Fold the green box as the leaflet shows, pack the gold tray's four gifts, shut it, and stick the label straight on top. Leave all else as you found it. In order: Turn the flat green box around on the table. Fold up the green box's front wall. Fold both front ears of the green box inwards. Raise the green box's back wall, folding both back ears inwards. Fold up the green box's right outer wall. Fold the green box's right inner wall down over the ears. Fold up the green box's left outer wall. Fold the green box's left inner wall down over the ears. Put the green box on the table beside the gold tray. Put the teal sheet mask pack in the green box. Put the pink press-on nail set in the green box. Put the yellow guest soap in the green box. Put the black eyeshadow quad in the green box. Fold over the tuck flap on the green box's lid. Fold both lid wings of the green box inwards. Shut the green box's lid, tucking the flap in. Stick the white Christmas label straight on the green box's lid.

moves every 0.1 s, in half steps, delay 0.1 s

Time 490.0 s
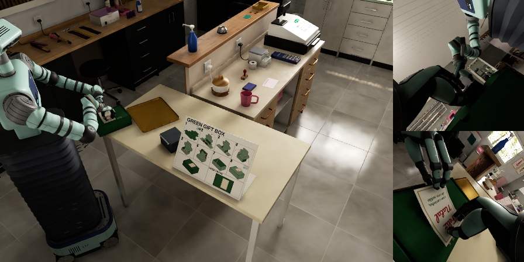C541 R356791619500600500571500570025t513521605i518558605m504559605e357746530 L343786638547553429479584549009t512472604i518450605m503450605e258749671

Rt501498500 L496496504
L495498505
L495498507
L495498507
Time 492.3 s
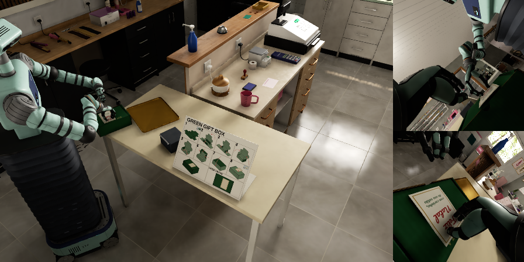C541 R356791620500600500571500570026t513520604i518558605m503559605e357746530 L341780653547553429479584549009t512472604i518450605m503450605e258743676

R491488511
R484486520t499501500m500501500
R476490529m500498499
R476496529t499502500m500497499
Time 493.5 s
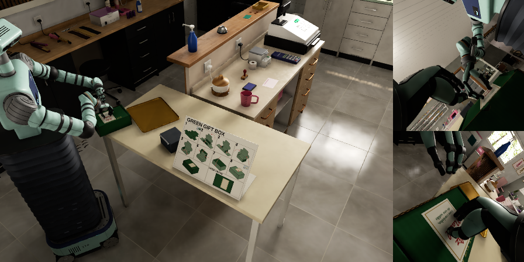C541 R350791628500600500571500570026t513521604i518558605m503559605e354746539 L341780652547553429479584549009t512472604i518450605m503450605e258743676

Rt499499500
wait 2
R500504496i500501500m500500501
R500498496
R498492502t499499501
R491484509
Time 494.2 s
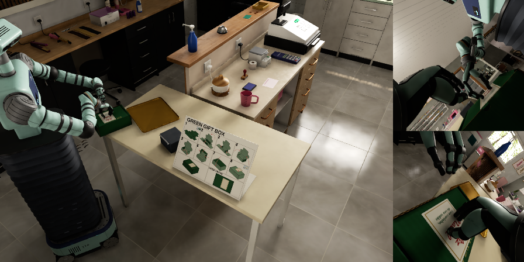C541 R350791628500600500571500570026t513520604i518559605m504558605e354746539 L341780653546553429479584549009t512472604i518450605m503450605e258743676

R482484518
R477490527t501501500
R476498529
R484504520
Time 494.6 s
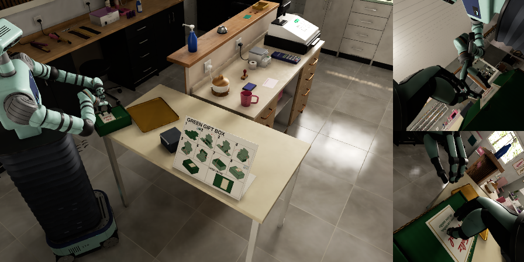C541 R347789632500600500571500570027t512519605i518559605m504558606e351745543 L341780653546553429479584549009t512472604i518450605m503450605e258743676

R491508509
R496510502
R500510496
R500506496
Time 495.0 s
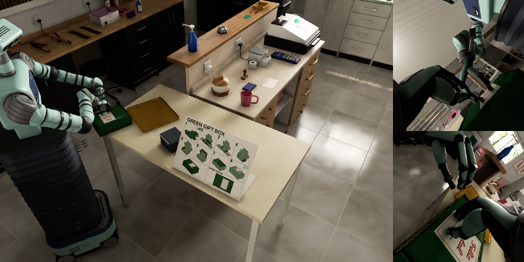C541 R345792636500600500571500570026t513520605i518559605m504558606e349745547 L341780653546553429479584549009t512472604i518450605m503450605e258743676

hold
Rm499500500
R500506498
Rt499500499
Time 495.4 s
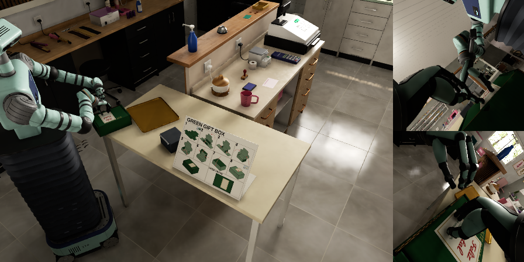C541 R345792636500600500571500570026t513520605i518559605m504559605e348745547 L341780652547553429479584549009t512472604i518450605m503450605e258743676

Rm500501500
hold
Rt500501500
Rt500503500i500498500m500499500
Rt501508499i499495499m500498500
Rt501513497i499492498m500496499
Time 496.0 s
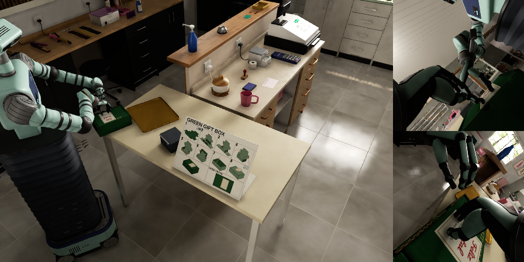C541 R345792636500600500571500570027t513519604i518559605m503558605e348745547 L341780652546553429479584549009t512472604i518450605m503450605e258743676

R500506496
R500500496t500505499i500498500m500499500 L502494504t500506500i500494500m500494500
R498490496t500498501i500502501m500501501 L503486510t500511500i500489500m500489500
R501476490t500493503i500505502m500504502e511494495 L507474523t500516500i500484500m500484500
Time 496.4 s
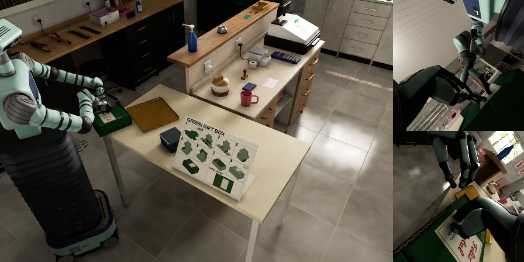C541 R345792636500600500571500570011t513530602i517552604m503555604e348745547 L341780653546553429479584549012t512473604i518448605m503448605e258743676

R504460480t499481504i501517503m500516503e518492488 L511460540t500518500i500483500m500483500
R515452461t499468502i500527502m500527502e524498471 L514454550t500518500i500482500m500482500
R523452438t500469499i500527499m500524501e530504449 L516452552t500518500i500482500m500482500
R531454421t500478497i500520497m500519498e536506432 L513458544t500518499i500483499m500483500
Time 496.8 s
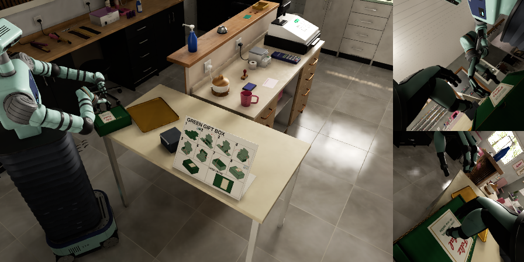C541 R347785632500600500571500570046t512511606i518569608m503571607e352745543 L344773662546553429479584549052t512493605i518428606m503428606e261738679

R539454410e535502424 L509468529
R539454406e534498417 L504480515
R537454406e532492417
R537456408
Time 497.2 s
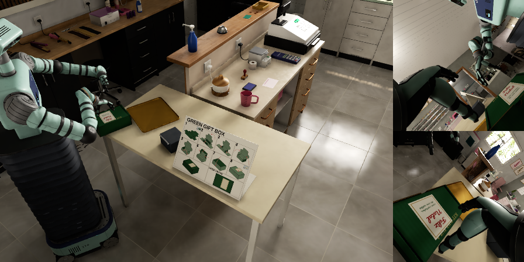C541 R355775614500600501571499570081t512490603i518589604m503589606e360745526 L346766670546553429479584549080t512510603i518411604m503411606e265734682

R537458412
R531466425
R522474446 L500498498
R512484469
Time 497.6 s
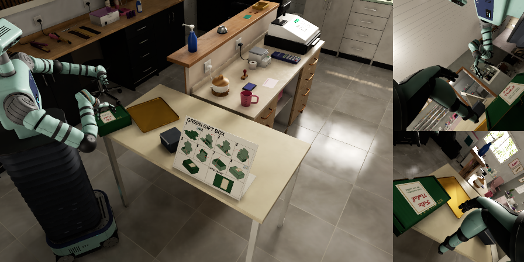C541 R362767596500600501571500570081t512490603i518589604m503590605e365743509 L346766670546553429479584549080t512510603i518411604m503411606e265734682

R504492486
L498496498
hold
hold
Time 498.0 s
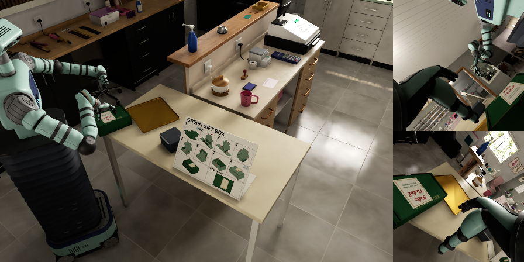C541 R364765592500600500571500570081t512490603i518589604m503590605e366741505 L346767670546553429479584549080t512510603i518411604m503411606e265735682

hold
hold
hold
hold
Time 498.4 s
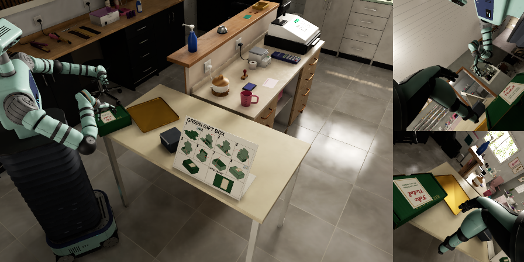C541 R364765592500600500571500570081t512490603i518589604m503590605e366741505 L346766670546553429479584549080t512510603i518411604m503411606e265734682

hold
hold
hold
hold
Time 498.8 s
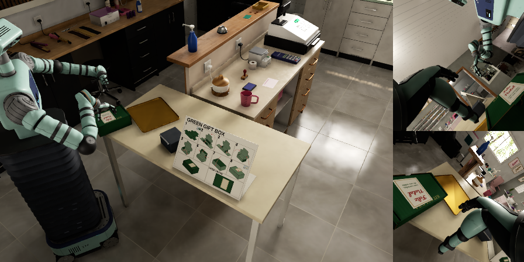C541 R364765592500600500571500570081t512490603i518589604m503590605e366741505 L346767670546553429479584549080t512510603i518411604m503411606e265734682

hold
hold
hold
hold
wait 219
done
